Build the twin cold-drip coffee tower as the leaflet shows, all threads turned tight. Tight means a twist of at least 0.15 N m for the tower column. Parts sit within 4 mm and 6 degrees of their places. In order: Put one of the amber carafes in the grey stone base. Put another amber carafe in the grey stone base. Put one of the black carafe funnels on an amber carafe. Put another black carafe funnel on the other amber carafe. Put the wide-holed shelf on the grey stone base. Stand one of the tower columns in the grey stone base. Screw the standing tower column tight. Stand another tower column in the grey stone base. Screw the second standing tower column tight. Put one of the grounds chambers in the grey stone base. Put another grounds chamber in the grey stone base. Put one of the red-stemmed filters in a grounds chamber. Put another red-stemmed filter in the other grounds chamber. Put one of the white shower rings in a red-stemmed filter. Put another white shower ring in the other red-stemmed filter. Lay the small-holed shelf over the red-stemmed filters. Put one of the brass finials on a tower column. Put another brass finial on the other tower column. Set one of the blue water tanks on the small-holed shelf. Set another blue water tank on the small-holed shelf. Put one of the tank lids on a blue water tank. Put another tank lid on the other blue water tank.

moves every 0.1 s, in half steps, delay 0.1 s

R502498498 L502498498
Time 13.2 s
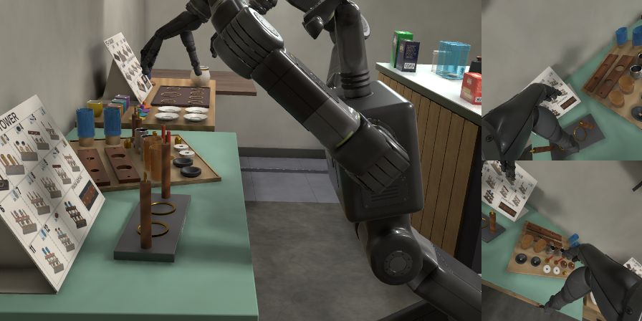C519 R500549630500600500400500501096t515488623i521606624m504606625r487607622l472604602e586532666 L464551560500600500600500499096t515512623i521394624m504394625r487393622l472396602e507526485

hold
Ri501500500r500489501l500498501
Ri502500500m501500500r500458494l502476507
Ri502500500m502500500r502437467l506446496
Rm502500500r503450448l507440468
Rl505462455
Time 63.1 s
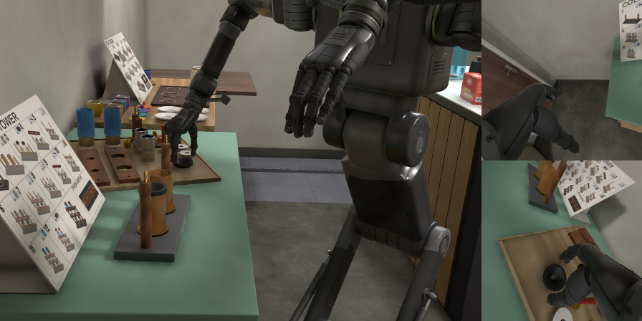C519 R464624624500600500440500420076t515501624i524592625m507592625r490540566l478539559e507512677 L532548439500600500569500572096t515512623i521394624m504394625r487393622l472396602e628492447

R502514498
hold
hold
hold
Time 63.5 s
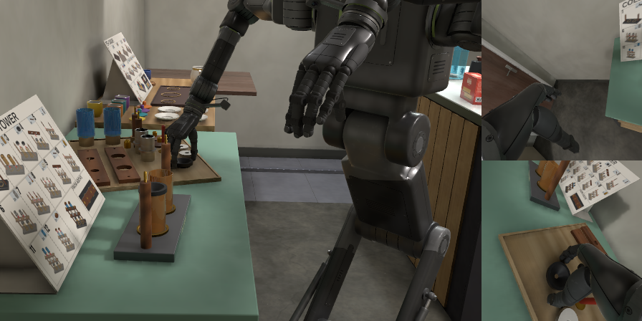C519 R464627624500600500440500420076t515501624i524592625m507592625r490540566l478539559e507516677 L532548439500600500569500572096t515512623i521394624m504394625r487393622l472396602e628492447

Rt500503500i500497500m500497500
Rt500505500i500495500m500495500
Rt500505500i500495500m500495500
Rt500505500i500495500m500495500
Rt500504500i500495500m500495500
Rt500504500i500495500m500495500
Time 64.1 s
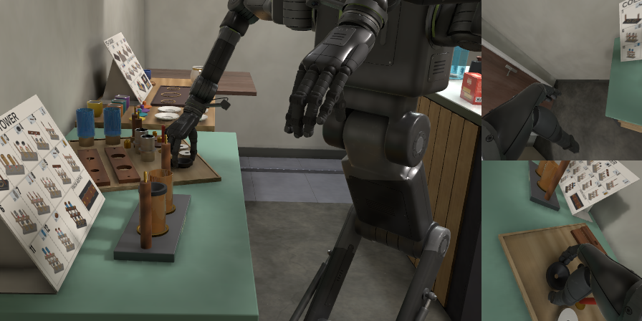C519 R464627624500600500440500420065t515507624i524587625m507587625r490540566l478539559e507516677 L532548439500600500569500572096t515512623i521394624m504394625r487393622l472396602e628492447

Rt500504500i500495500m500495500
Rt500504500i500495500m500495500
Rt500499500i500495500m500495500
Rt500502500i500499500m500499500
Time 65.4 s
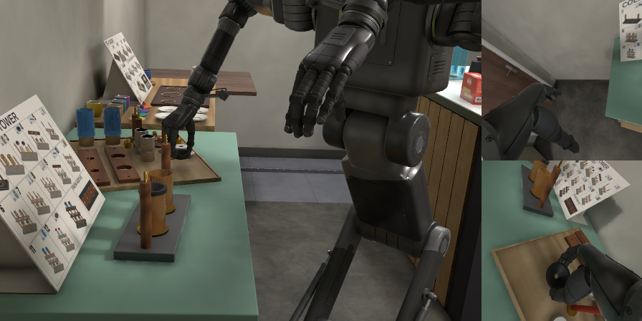C519 R462618619500600500436500423053t515512624i524580625m507580625r490540560l479539554e506509676 L532548440500600500569500572096t515512623i521394624m504394625r487393622l472396602e628492447

R473418425502520500500
R473418425502520500500
R473418425500520500500r500501498l500501499
R473420425500520502500e478518488
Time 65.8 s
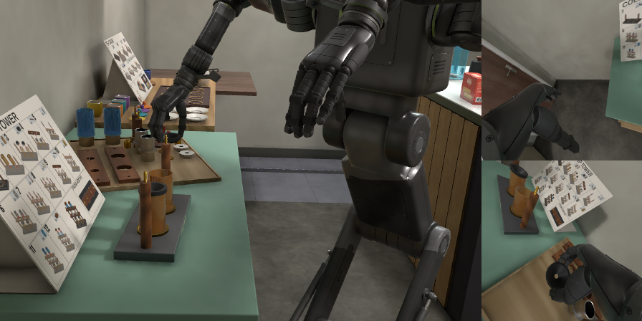C519 R456601603500600500425501433053t515512624i524580625m507580625r490541558l479540552e502504674 L532548439500600500569500573096t515512623i521394624m504394625r487393622l472396602e628492447

R476422418500522502500
R478426414500522500500r500502499l500501499
R486438406500524500500
R494450398500526500500
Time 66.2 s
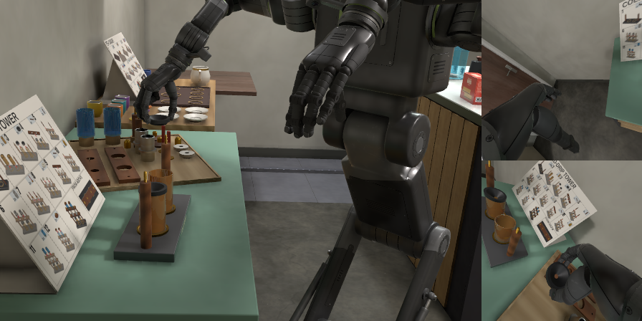C519 R451584586500600500416500446053t515512624i524580625m507580625r490542556l478542551e495508670 L532548439500600500569500572096t515512623i521394624m504394625r487393622l472396602e628492447

R502464394500528500500
R508476392500530500500
R514486396500528502500
R516496404502524502500
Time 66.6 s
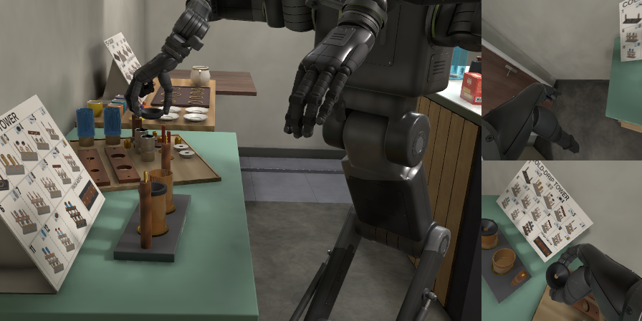C519 R451576564501600500406501465053t515512624i524580625m507580625r490543556l478542551e476517651 L532548439500600500569500573096t515512623i521394624m504394625r487393622l472396602e628492447

R518504414502522500500e448530383
R522510418500522500500e460526387
R523524426500522502500e472530395
R525544436500520502500e482534404
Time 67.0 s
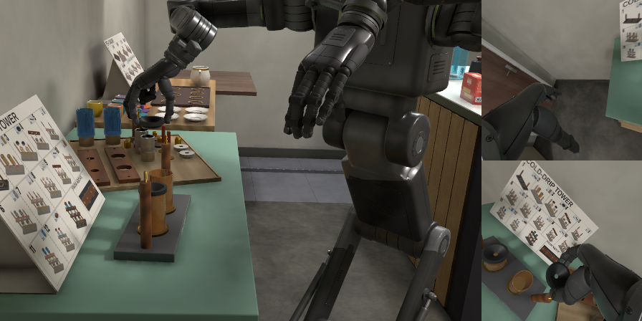C519 R454577544501600500402501482053t515512624i524580625m507580625r490543556l478542551e464524627 L532548439500600500569500572096t515512623i521394624m504394625r487393622l472396602e628492447

R525566464500514500500e495536436
R524578488500508500500
R516570500500504500500
R510552502
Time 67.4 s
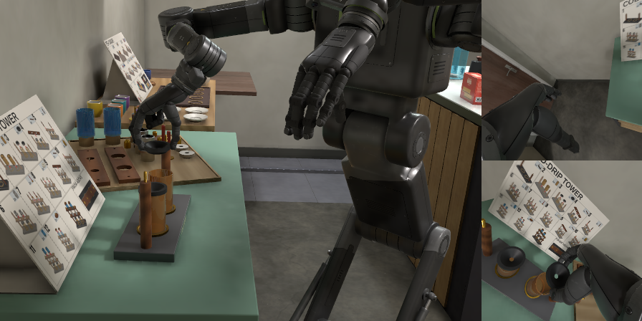C519 R459591534500600501400500493053t515512624i524580625m507580625r490543556l478542551e462532612 L532548439500600500569500572096t515512623i521394624m504394625r487393622l472396602e628492447

R504532502
R502518500
R502506500
R502500502
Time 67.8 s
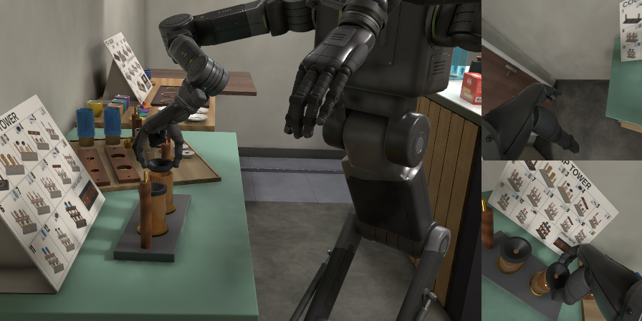C519 R460599534500600500400500494053t515512624i524580625m507580625r490543556l478542551e463536611 L532548439500600500569500573096t515512623i521394624m504394625r487393622l472396602e628492447

hold
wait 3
R502498502
R502496504
hold
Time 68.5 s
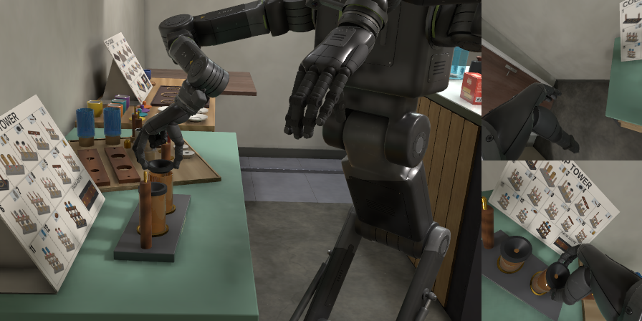C519 R460599535500600500400500494053t515512624i524580625m507580625r490543556l478542551e463536611 L532548439500600500569500572096t515512623i521394624m504394625r487393622l472396602e628492447

hold
R502498500
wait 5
R502504502498500500500t499515498
R502512502
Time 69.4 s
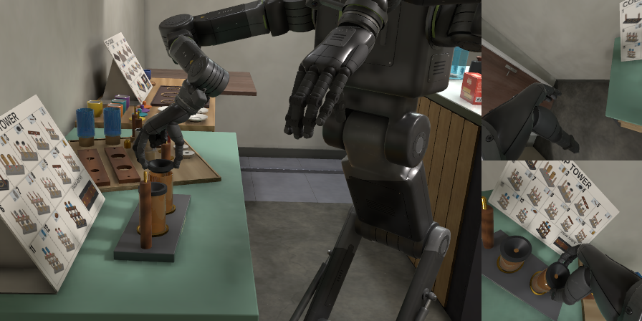C519 R461599535500600500400500494053t515512624i524580625m507580625r490543556l478542551e463536611 L532548439500600500569500572096t515512623i521394624m504394625r487393622l472396602e628492447

R502514502
R502514502
R502512502
R500508500t502516499
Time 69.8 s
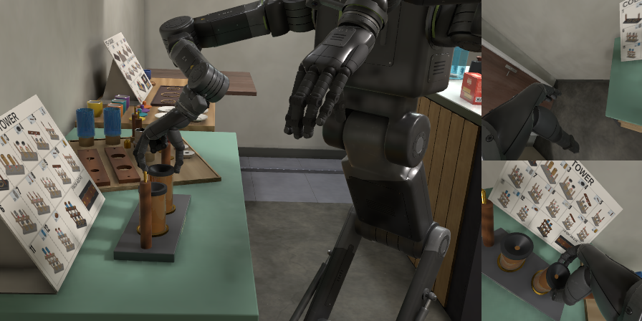C519 R461603535500600500400500494053t514512624i524579625m507580625r490543556l478542551e464537611 L532548439500600500569500572096t515512623i521394624m504394625r487393622l472396602e628492447

hold
R502502502
hold
hold
Rt501508500i500496500m500496500
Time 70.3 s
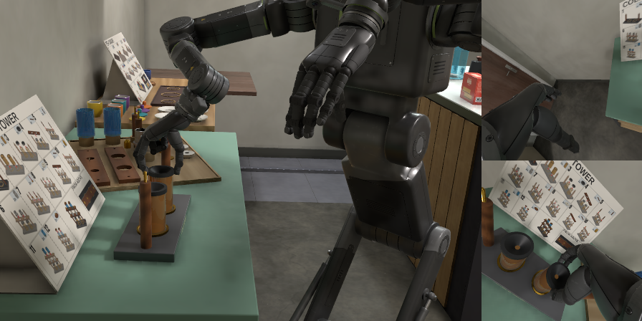C519 R461603535500600499400500494053t514511624i524579625m507579625r490543556l478542551e464538611 L532548439500600500569500572096t515512623i521394624m504394625r487393622l472396602e628492447

Rt500501500i500500501m500500501
Rt500499500i500501500m500501500
Rt500499500i500502500m500501500
Rt500498500i500502499m500502499
R502496500t500497500i500503500m500503500
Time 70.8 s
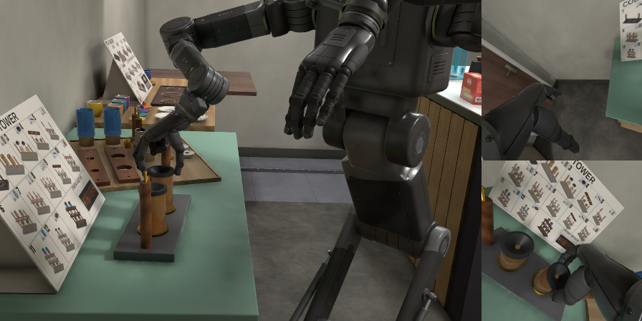C519 R461604535500600500400500494057t514509624i524581626m507581625r490543556l478542551e464538611 L532548439500600500569500572096t515512623i521394624m504394625r487393622l472396602e628493447

R502480500500502502500t501492500i500509500m500509500r500499504l500498503
R500464500t501488500i500514500m500513500l500499503e494482502
R492454498500504500500i500512500m500512500r500498507l501498505e494476498
R484450498500508500500e494478496
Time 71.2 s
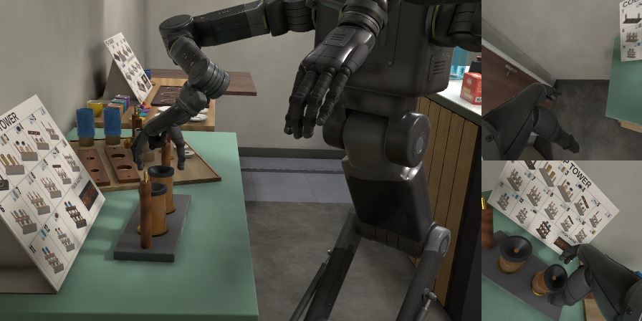C519 R460599535500600500400500495079t514499625i524593626m507592625r490542559l478541553e463536611 L532548439500600500569500572096t515512623i521394624m504394625r487393622l472396602e628492447

R474458506500514500500r499501503l500500503
R466472523500518500500r500500502l500500503
R463478535500520500500r500500502l500500502
R463482543500522500500r500499502
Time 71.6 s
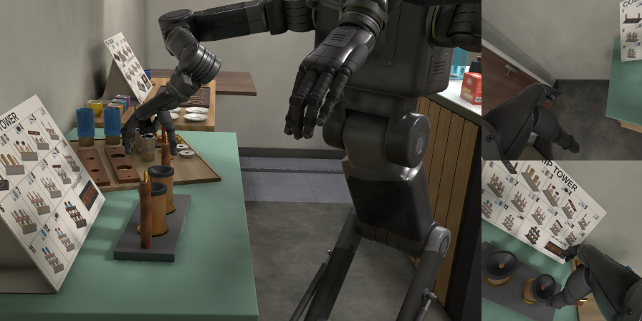C519 R454591537500600500400500506086t514496624i524597626m507597625r490541564l478540558e462533612 L532548439500600500569500572096t515512623i521394624m504394625r487393622l472396602e628493447

R463486545500520500500l501500501
R463488545500520500500
R463488547500520500500l500499501
R463488551500520500500
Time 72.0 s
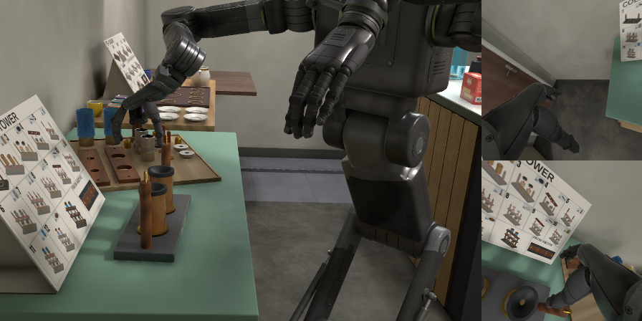C519 R445589547500600499402500521086t514496624i524597626m507597625r490541566l479540559e463530619 L532548439500600500569500572096t515512623i521394624m504394625r487393622l472396602e628493447

R455488563500524500500e507478538
R447488577500532500500
R446496587500536500500
R450506593502536500500l501500500
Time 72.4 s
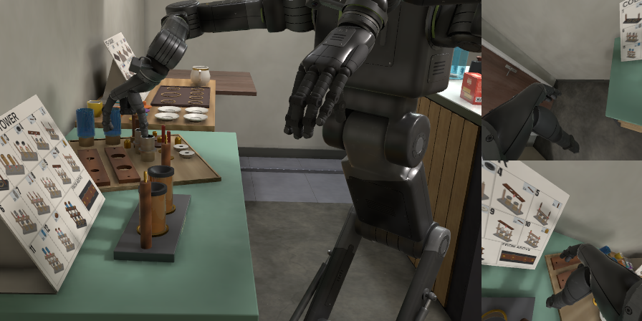C519 R435587561500600499409500541086t514496624i524597626m507597625r490541566l478539560e465526628 L532548439500600500569500572096t515512623i521394624m504394625r487393622l472396602e628493447

R458516593502536500500
R464524593500536502500
R474536595500536502500
R482546594500536500500
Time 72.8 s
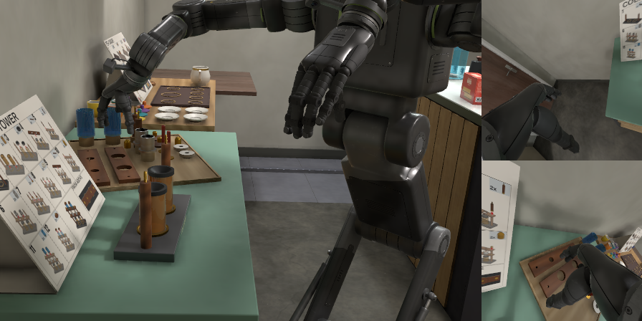C519 R425592581500600500423500564086t514496624i524597626m507597625r490541566l479539560e468525637 L532548439500600500569500572096t515512623i521394624m504394625r487393622l472396602e628493447

R486550592500536500500
R488552592502536500500
R490554590502534500500
R490554588500534502500
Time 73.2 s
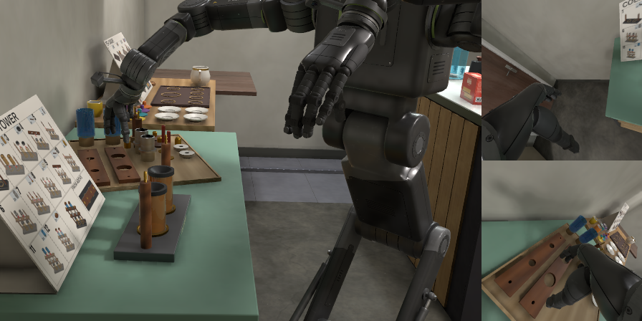C519 R422603602500600500443500582086t514496624i524597626m507597625r490541566l479539560e472525644 L532548439500600500569500572096t515512623i521394624m504394625r487393622l472396602e628493447

R492548580500530502500
R493542564500524500500
R497538542500516500500
R498536524502510500500e496506490
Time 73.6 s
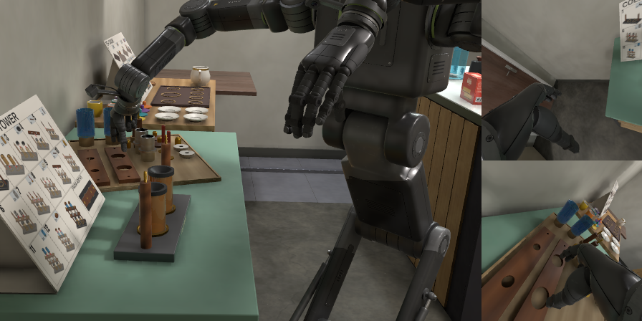C519 R420614617500600500461500592086t514496624i524597626m507597625r490541566l479539560e473526646 L532548439500600500569500572096t515512623i521394624m504394625r487393622l472396602e628493447

R500524510
R502512500
R504504500500500500500
R502500500
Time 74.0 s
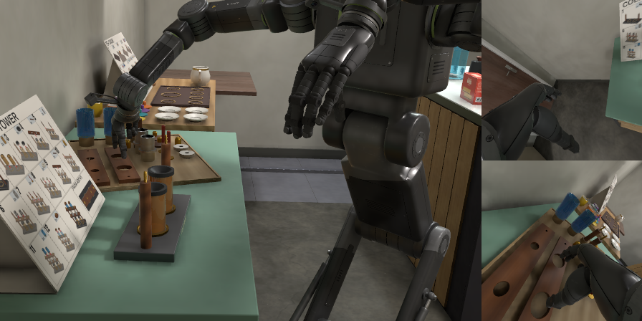C519 R419620619500600500464500593086t514496624i524597626m507597625r490541566l479539560e472527644 L532548439500600500569500572096t515512623i521394624m504394625r487393622l472396602e628493447

hold
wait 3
R504496498
R504496496
hold
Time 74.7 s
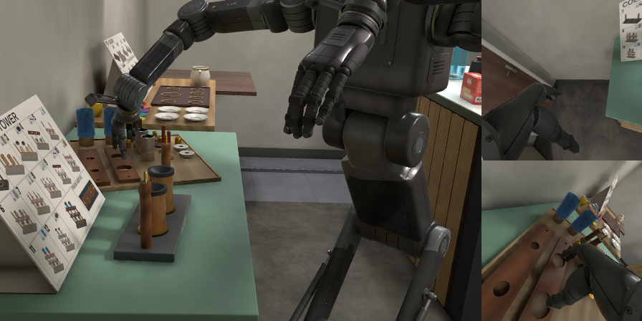C519 R419620619500600500464500593086t514496624i524597626m507597625r490541566l479539560e472527644 L532548439500600500569500572096t515512623i521394624m504394625r487393622l472396602e628493447

hold
hold
R502512500
R502526500
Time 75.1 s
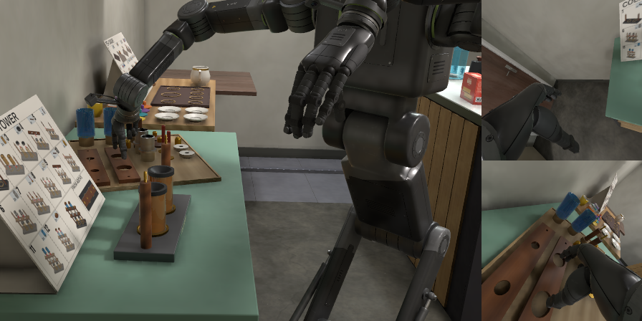C519 R419620619500600500464500593086t514496624i524597626m507597625r490541566l479539560e472527644 L532548439500600500569500572096t515512623i521394624m504394625r487393622l472396602e628492447

R502534500
R500532500
R502522500
R502512500
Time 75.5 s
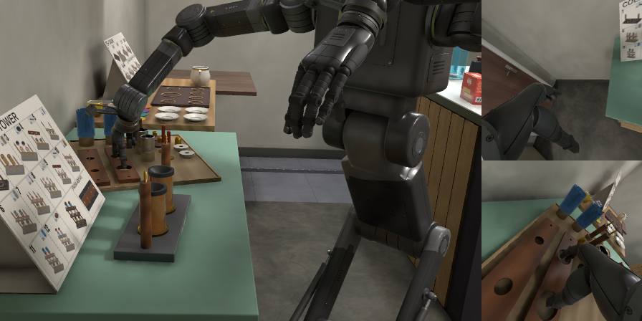C519 R419627619501600500464500593086t514496624i524597626m507597625r490541566l479539560e471531641 L532548439500600500569500572096t515512623i521394624m504394625r487393622l472396602e628493447

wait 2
Rm500501500
hold
Rt501502500i500498500m500497500
Rt501504500i500496500m500494501
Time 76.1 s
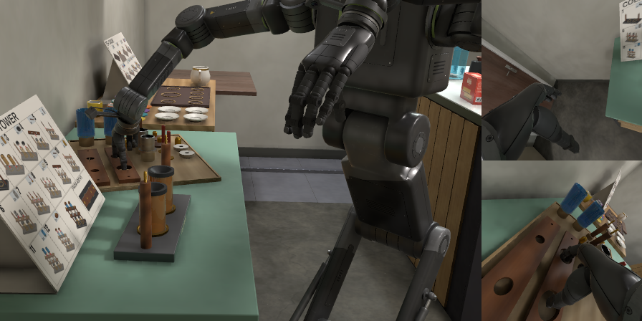C519 R419628619500600500464500593085t515497625i524596626m507597625r490541566l479539560e471532640 L532548439500600500569500572096t515512623i521394624m504394625r487393622l472396602e628493447

Rt500504500
Rt500504500i500497500
Rt500504500i500496500m500495500
Rt500504500
Rt500504500i500496500m500495500
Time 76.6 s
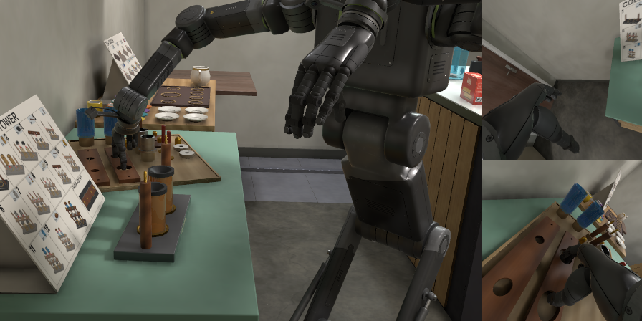C519 R419628619500600501464499593074t515503625i524591626m507593625r490541566l479539560e471532640 L532548439500600500569500572096t515512623i521394624m504394625r487393622l472396602e628493447

Rt500504500i500496500m500495500
Rt500504500
Rt500504500i500496500m500495500
Rt500504500i500496500m500495500
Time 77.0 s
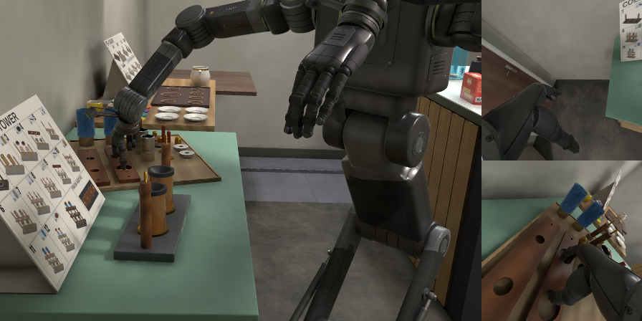C519 R419628619500600500464500593066t515506624i524586626m507589625r490541566l479539560e471532640 L532548439500600500569500572096t515512623i521394624m504394625r487393622l472396602e628493447

Rt500499500i500501500m500495500
Rt500499500m500495500
Rt500501500i499500500m500499500
Rt501517499i499492500m500493499r500500499l500500499
Rt502532496i499484499m499486498r500500497l500500497
Rt503541491i499479498m499480496l501500497
Ri499479497r500500497
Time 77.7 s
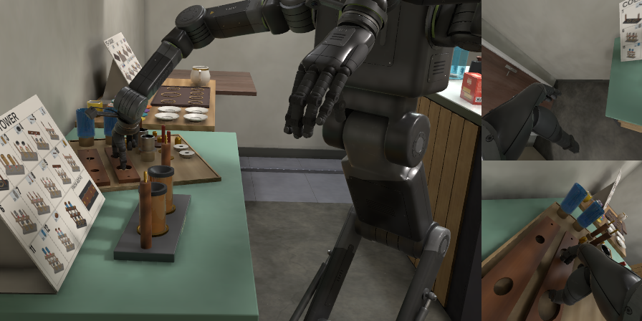C519 R419628619500600500464500593061t515509625i524585626m506585625r490541564l479539558e471532640 L532548439500600500569500572096t515512623i521394624m504394625r487393622l472396602e628492447

Rt503541490i498478497m500478495r500500497l501501497
R502500500
Rr500500497l500500498
R502496500r500501497l500500498
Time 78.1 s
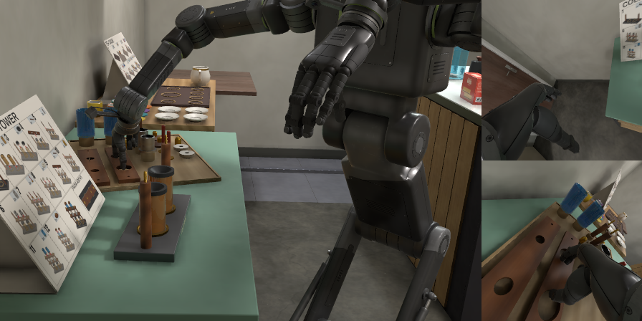C519 R419628619500600500464500593060t515510625i524585626m507585625r490540561l479540555e471532640 L532548439500600500569500572096t515512623i521394624m504394625r487393622l472396602e628492447

R504482500500498500500
R506464498500494500500
R512450492500486502500r500501498l500501499
R520444486500478502500
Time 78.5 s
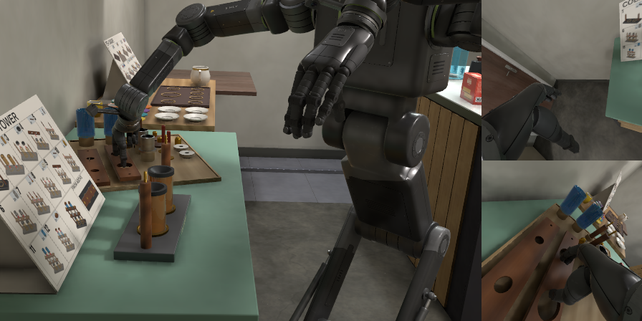C519 R420625619501600500462500592060t515510625i523585626m507585625r490541558l479540553e472530642 L532548439500600500569500572096t515512623i521394624m504394625r487393622l472396602e628493447

R528442481500470500500
R530442479500464500500t502541489r499501499l500501499
R532442477500462500500
R532440475500460500500
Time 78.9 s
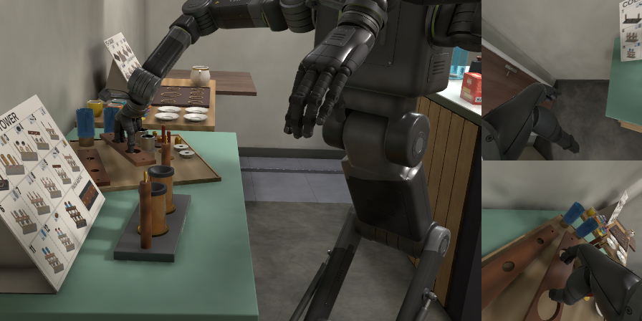C519 R425614615500600500443500582060t515510625i523585626m507585625r490542556l478541552e475523650 L532548439500600500569500573096t515512623i521394624m504394625r487393622l472396602e628493447

R532440475500460500500
R532440475500462500500
R532440475500462500500
R532440475500462500500
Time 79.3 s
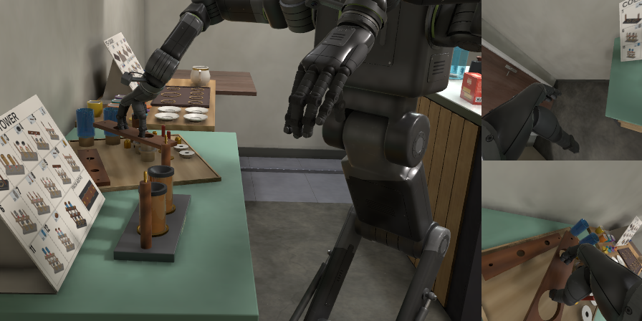C519 R431601610499600500422499562060t515510625i523585626m507585625r490543556l478541551e481516657 L532548439500600500569500572096t515512623i521394624m504394625r487393622l472396602e628493447

R532442477500462498500
R532442475500460498500
R531446473500460500500
R531450469500462500500
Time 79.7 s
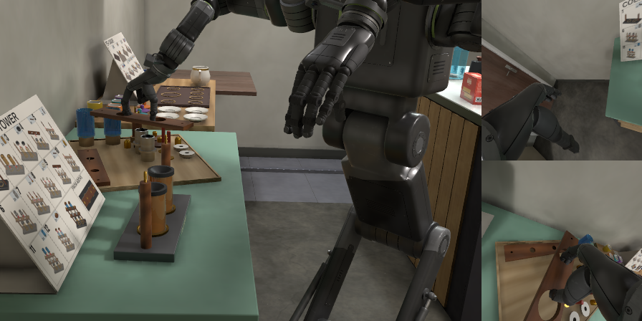C519 R438589605500600500407500537060t515510625i523585626m507585625r490543556l478541551e487509664 L532548439500600500569500572096t515512623i521394624m504394625r487393622l472396602e628492447

R531456463500462500500e520492514
R529462459500462500500
R529470453500462500500
R527476449500462500500
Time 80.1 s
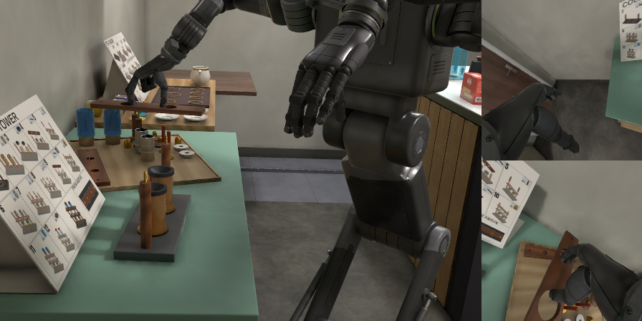C519 R444580598499600501400499508060t515510625i523585626m507585625r490543556l478541551e492507667 L532548439500600500569500572096t515512623i521394624m504394625r487393622l472396602e628492447

R529484441500462498500
R527488437500462500500
R527490437500460500500
R527490437498462500500
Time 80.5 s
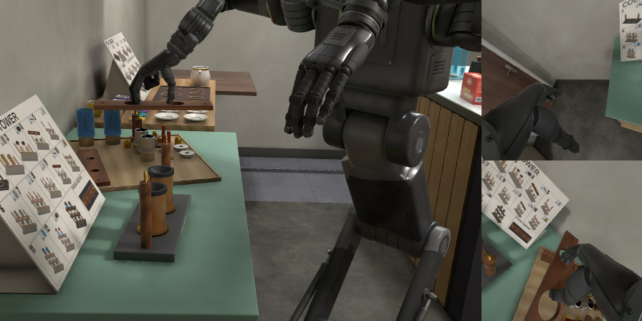C519 R450576586499600501402500480060t515510625i523585626m507585625r490543556l478541551e490508666 L532548439500600500569500572096t515512623i521394624m504394625r487393622l472396602e628492447

R529492435498462500500
R529492435500460500500
R529490437500460500500
R527490437500462500500
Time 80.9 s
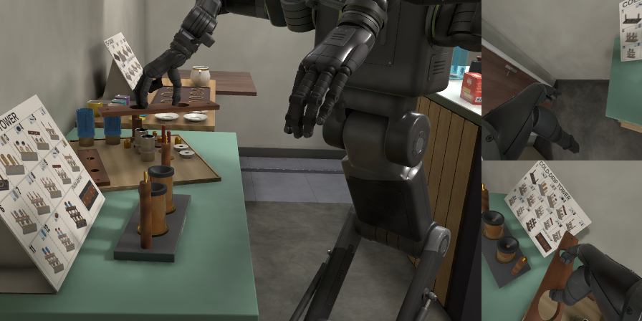C519 R456575572499600501412500452060t515510625i523585626m507585625r490543556l478541551e485511661 L532548439500600500569500572096t515512623i521394624m504394625r487393622l472396602e628492447

R525492436500462500500
R523494438500462500500
R519494436500462500500
R517498436500462500500
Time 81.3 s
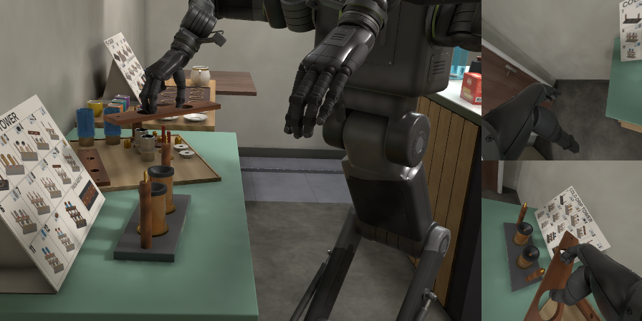C519 R461574559499600501430500429060t515510625i523585626m507585625r490543556l478541551e478516655 L532548439500600500569500572096t515512623i521394624m504394625r487393622l472396602e628492447

R511500436498462500500
R505502434498462500500
R501504434500462500500e471520451
R499506434500460500500e471514443
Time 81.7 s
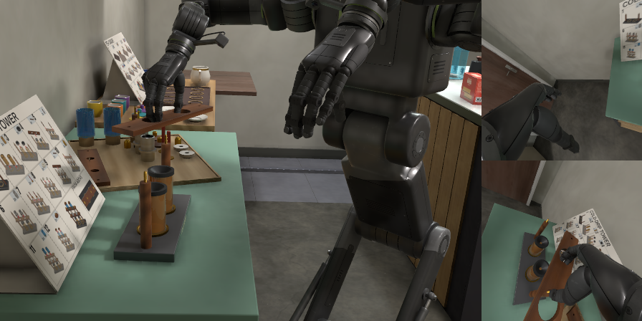C519 R463574544499600501453500412060t515510625i523585626m507585625r490543556l478541551e472522645 L532548439500600500569500572096t515512623i521394624m504394625r487393622l472396602e628492447

R495506436500462500500e475518446
R495506436498462500500e477518440
R497506442498466500500e481514442
R497508450500470502500e485516448
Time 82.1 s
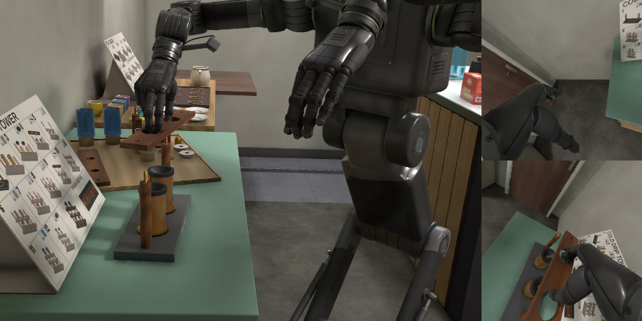C519 R462576530500600501481500402060t515510625i523585626m507585625r490543556l478541551e466526632 L532548439500600500569500572096t515512623i521394624m504394625r487393622l472396602e628492447

R497518464500478500500
R500526478500486500500
R500522490
R502514498498498502500
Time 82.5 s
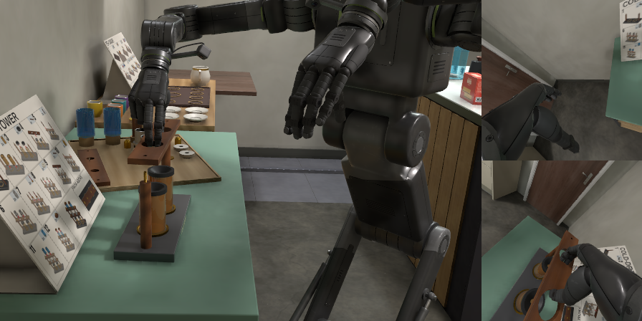C519 R461581521500600501498501400060t515510625i523585626m507585625r490543556l478541551e464529623 L532548439500600500569500572096t515512623i521394624m504394625r487393622l472396602e628492447

R502506502
hold
hold
hold
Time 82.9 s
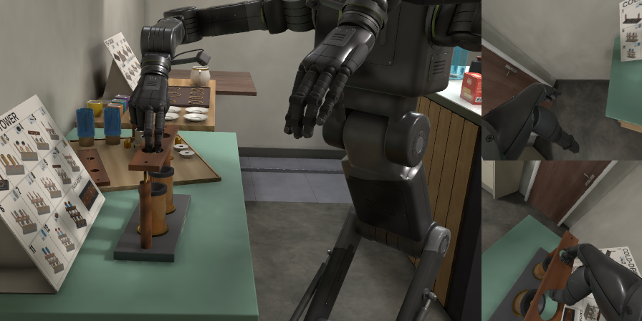C519 R461583521499600500499500400060t515510625i523585626m507585625r490543556l478541551e464530623 L532548439500600500569500573096t515512623i521394624m504394625r487393622l472396602e628492447

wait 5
R502498502
hold
hold
hold
R502498502t504540490i499479497m498478495
R502502502500502500500
hold
R502498502
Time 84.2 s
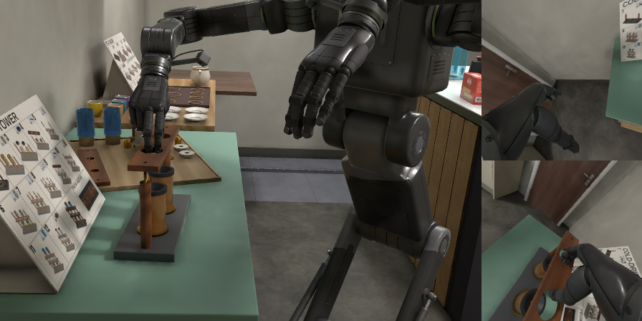C519 R461583521499600500498500400060t515510625i523584626m505584625r490543556l478541551e464530623 L532548439500600500569500572096t515512623i521394624m504394625r487393622l472396602e628492447

hold
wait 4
R500504500t502541489m500479495
R500510500498500500500
R502512500
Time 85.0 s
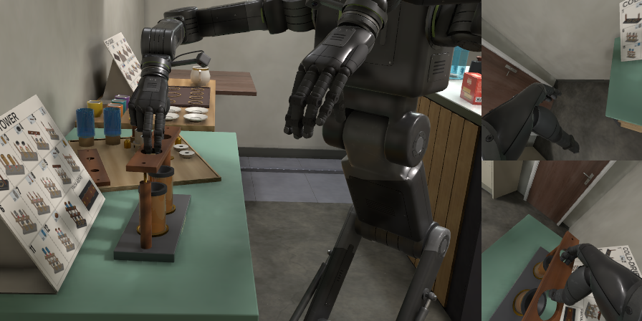C519 R460584521499600500498500400060t516510625i523584626m505584625r490543556l478541551e464530623 L532548439500600500569500572096t515512623i521394624m504394625r487393622l472396602e628492447

R502508502
hold
hold
R502502502
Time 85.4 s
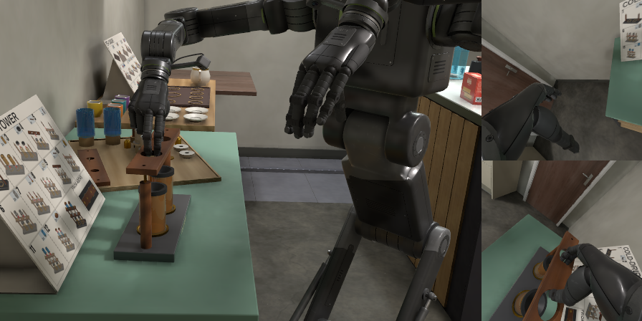C519 R460585521499600499498499400060t515510624i523584625m506584625r490543556l478541551e464531623 L532548439500600500569500573096t515512623i521394624m504394625r487393622l472396602e628492447

R502494502
R502490502t501541490
R502486500
hold
